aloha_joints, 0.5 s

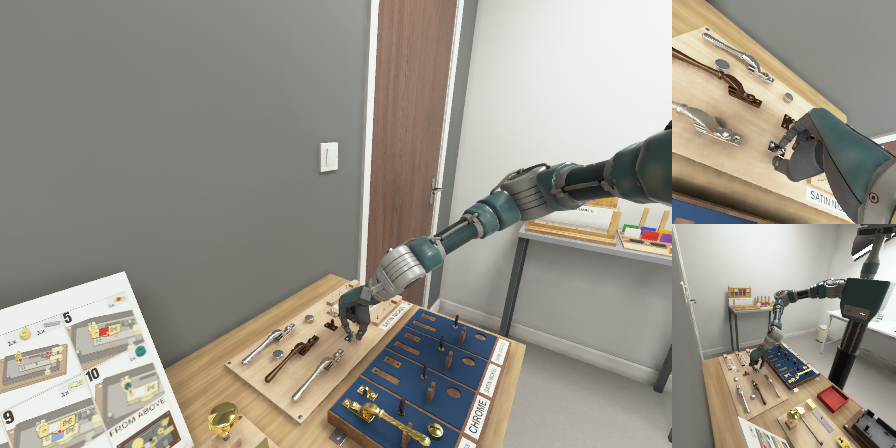R joints 59 56 -92 97 26 -52 82, 553 -251 20, 0 0 -100, 98 -22 0, 7, tips 15 31 124, 16 63 125, 6 44 75, -10 40 66, -22 39 60. Torso joints 836. Base. Camera 302 313 484, 45 -84 -30, -88 -48 1
[1.024, 0.977, -1.614, 1.696, 0.456, -0.904, 1.430, 0.07, 0.015, 0.031, 0.124, 0.016, 0.063, 0.125, 0.006, 0.044, 0.075, -0.010, 0.040, 0.066, -0.022, 0.039, 0.060, 0.836, 0.000, 0.000, 0.000]

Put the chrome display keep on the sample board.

[1.023, 0.976, -1.614, 1.694, 0.453, -0.903, 1.432, 0.00, 0.015, 0.036, 0.124, 0.016, 0.059, 0.125, 0.006, 0.043, 0.074, -0.010, 0.040, 0.066, -0.021, 0.039, 0.060, 0.836, 0.000, 0.000, 0.000]
